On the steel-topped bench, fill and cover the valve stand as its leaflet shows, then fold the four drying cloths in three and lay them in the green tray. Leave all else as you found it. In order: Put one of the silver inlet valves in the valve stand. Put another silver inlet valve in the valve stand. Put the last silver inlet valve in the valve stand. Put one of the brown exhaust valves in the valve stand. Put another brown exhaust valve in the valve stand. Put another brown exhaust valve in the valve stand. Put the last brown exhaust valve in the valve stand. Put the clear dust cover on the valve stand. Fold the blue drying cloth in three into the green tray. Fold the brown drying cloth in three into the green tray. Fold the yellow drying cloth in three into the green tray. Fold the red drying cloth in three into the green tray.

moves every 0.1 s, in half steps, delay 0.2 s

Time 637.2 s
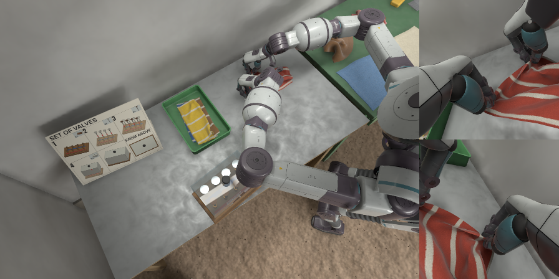C565 R537809499499600500405499531000t520546653i531562655m505561654e674755518 L529803458499600500582500443000t520450653i530440654m505439654e524731331

R500496500
R500490500
R500480500
R500474500
R500470500
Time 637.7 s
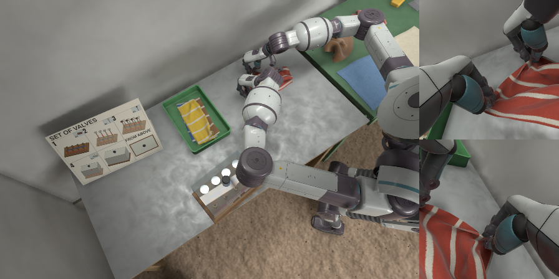C565 R537808499500600501405499531000t520546653i531562655m505561654e674755518 L529803458499600500582500443000t520450653i530440654m505439654e524731331

R500472500
R500478500
R500484500
hold
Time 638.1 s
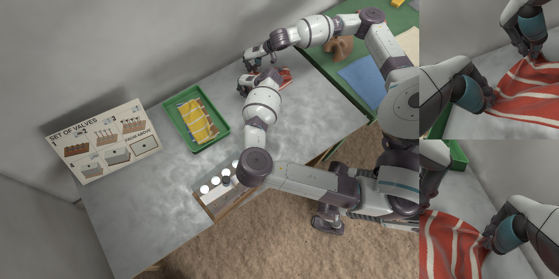C565 R537802499499600500405499531000t520546653i531562655m505561654e674753519 L529803458499600500582500443000t520450653i530440654m505439654e524731331

R499496501
hold
hold
hold
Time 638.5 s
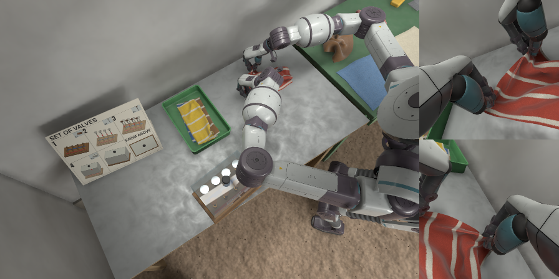C565 R537801499499600501405499531000t520546653i531562655m505561654e674753519 L529803458499600500582500443000t520450653i530440654m505439654e524731331

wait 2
R500498500500498500500 L500496500
R500494500500496500500 L503492500501498499500
R501486501500494500500 L504486499501494499500
R501482501499492501500 L507484499500492500500
R501476501499490501500 L507478499501490501500
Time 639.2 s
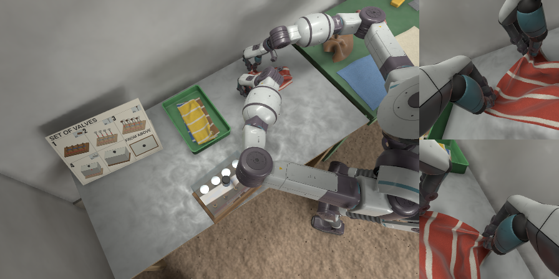C565 R537800500499600501404499529000t520546653i531562655m505561654e674753519 L530802458500600500583500445000t520450653i530440654m505439654e524731331

R503474503499488501500 L510472499503488500500
R503468503500486500500 L510466499503486500500
R503466503500484500500 L513464499503486500500e506478511
R501462504499482501500e504482501 L513462499503486500500e507472513
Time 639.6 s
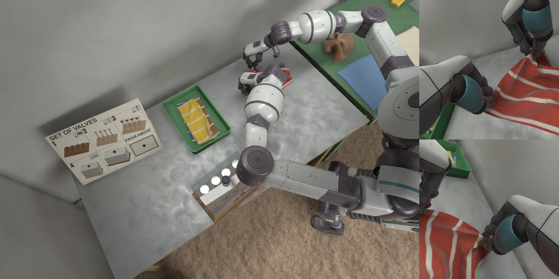C565 R537795500499600500402499521000t520546653i531562655m505561654e675751519 L531797458500600502588501452000t520450653i530440654m505439654e524728332

R501462504500482503500 L513462499503484500500
R501460504500482503500 L513462499501484501500
R503462503499482501500 L516462499503484500500
R503460506499482501500 L517460500504484501500
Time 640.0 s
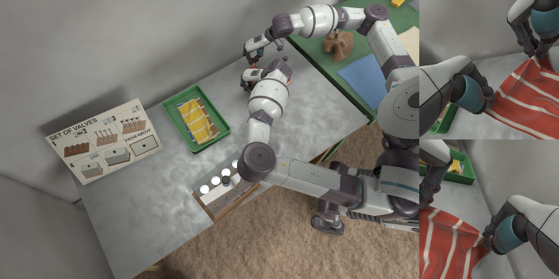C565 R537787500497600500400497508000t520546653i531562655m505561654e676748519 L534789458499600504592502462000t520450653i530440654m505439654e525724334

R504460504500482503500 L518460501504486501500
R506460506499482504500 L523460503506488503500e509474514
R507460507499484504500 L527458504507488504500e510470513
R507458507499484504500 L528456506508488506500
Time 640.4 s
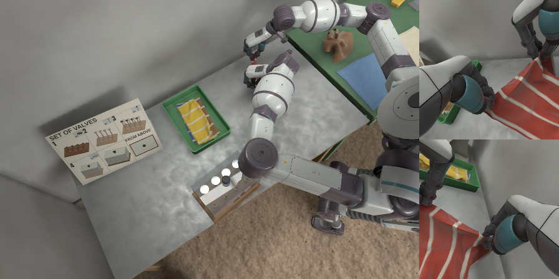C565 R538779501495600500400495496000t520546653i531562655m505561654e677747519 L537781458498600508596505471000t520450653i530440654m505439654e527720336

R508458506497482506500 L528460506510488504500
R508456506497482506500 L527458504510488504500
R508458506499484504500 L527458504508488503500
R507456504500484506500 L528456506507488504500e513474518
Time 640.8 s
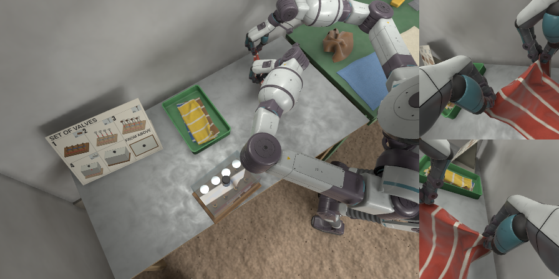C565 R540770503492600498402491484000t520546653i531562655m505561654e679746519 L543772459493599514597510480000t520450653i530440654m505439655e528715339

R508458506500482506500e501490501 L530460507508488506500e514472523
R507458507499484504500e500488500 L528460508508488506500e517470523
R507458507499486504500 L528458508508488506500
R506460506496486504500 L528460508507490504500
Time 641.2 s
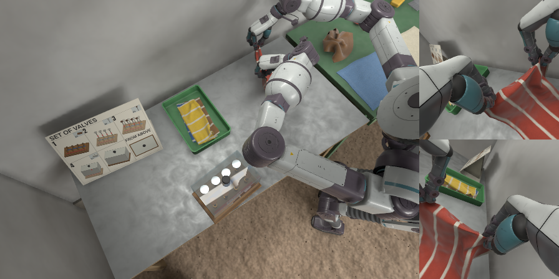C565 R541762504488599497405488473000t520546653i531562655m505561654e679744519 L548764461488597520598514489000t520450653i530441654m505439655e531710343

R507460507496484504500 L528460508507490507500
R507460507499484504500 L530460510507490507500e520472525
R508460506499484504500 L530460510508490506500e527452521
R508460506499486504500 L528460508507492504500e531440517
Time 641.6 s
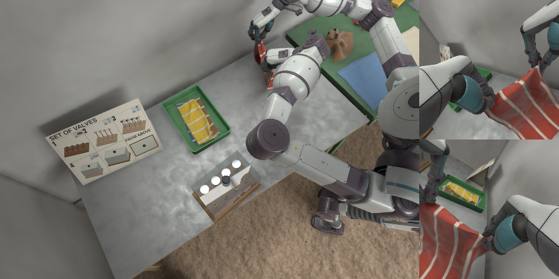C565 R542753505486599494409484463000t520546653i531562655m505561654e678743519 L554755463483595524598518497000t520450653i530441654m505439655e535705348

R507462504497488503500 L525464508506492506500e531444517
R507466504497490503500 L523468508504492504500
R506474503497490503500 L520472508504492504500
R504474504497490503500 L518474507504492504500
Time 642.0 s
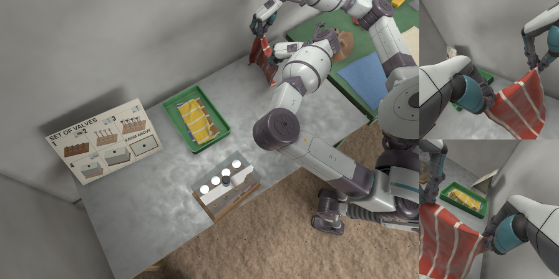C565 R544746505484598491413481455000t520546653i531562655m505561654e677742519 L559748465478594528597522504000t520450653i530441654m505439655e540695352

R504476504500492503500 L517476506504494504500
R506478503500494503500 L517478506503494503500
R506482503499494501500 L513482504503494503500
R503484503 L511486506
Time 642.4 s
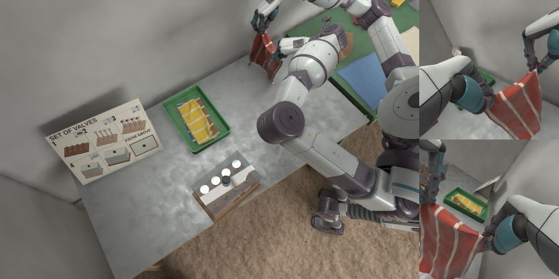C565 R545741506482598489416479450000t520546653i531562655m505561654e676741519 L562743466474592529597524509000t520450653i530441654m505439655e543693355

R501488501499496501500 L507490504501496501500
R500492500 L506492503
R501494501500498500500 L506492503501498501500
R501496501500498500500
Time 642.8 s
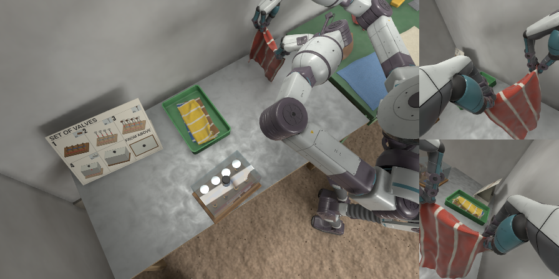C565 R546738506481597488417478448000t520546653i531562655m505561654e675741519 L564741467473592529596525512000t520450653i530441654m505439655e545692357

R500498500
hold
hold
hold
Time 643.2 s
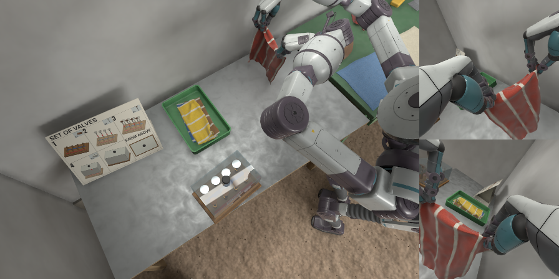C565 R546738507481597488418478447000t520546653i531562655m505561654e674741519 L564740467472591530596525512000t520450653i530441654m505439655e546691358

hold
hold
hold
hold
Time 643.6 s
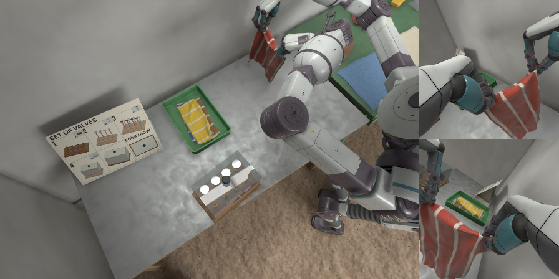C565 R546738507481597488418478447000t520546653i531562655m505561654e674741519 L564740467472591530596525512000t520450653i530441654m505439655e545691358

hold
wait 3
R504500501 L501498501
R507502504500502500500 L506498503500502500500
R510504507500504500500 L508496506
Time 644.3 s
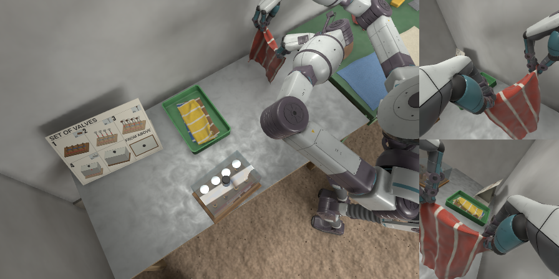C565 R546738507481597488418478447000t520546653i531562655m505561654e675741519 L564740467472591530596525512000t520450653i530441654m505439655e546691358

R514506508500506500500 L511496508500504500500e507492504
R518508510500508500500e533496501 L514494511500504500500
R521508513500510500500 L517494511500506500500
R524508513500510500500 L518494513500506500500
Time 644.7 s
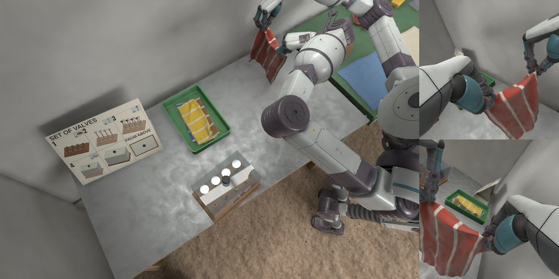C565 R548739508481598488416478451000t520546653i531562655m505561654e679741519 L566739469473591530596525510000t520450653i530441654m505439655e547690359

R523510514500510500500 L517494514499506501500
R520510511500508500500 L516496513
R517508511500508500500 L514496511500504500500
R513504507 L510498507500504500500
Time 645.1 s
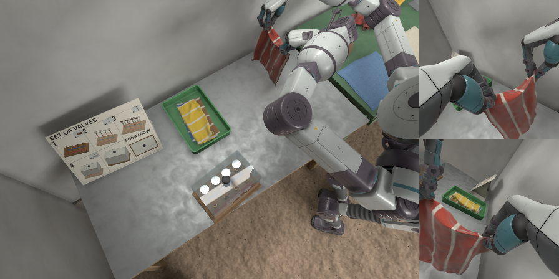C565 R553741511480598490413478456000t520546653i531562655m505561654e685741520 L570738471473591531596526506000t520450653i530441654m505439655e548690361

R508502503501504501500 L506498506
L503498503500502500500
hold
hold
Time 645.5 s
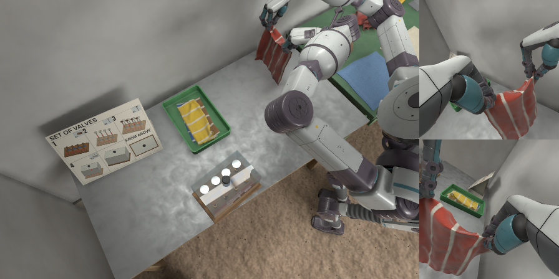C565 R555742512479597491412478459000t520546653i531562655m505561654e689741519 L571737473474591531596526504000t520450653i530441654m505439655e549690362

hold
hold
hold
hold
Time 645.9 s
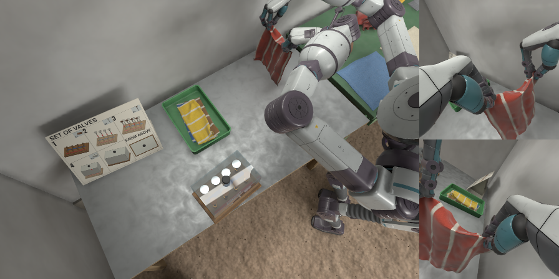C565 R555742512480597491412478459000t520546653i531562655m505561654e689741519 L571737473474591531596526504000t520450653i530441654m505439655e549690362

hold
hold
hold
hold
hold
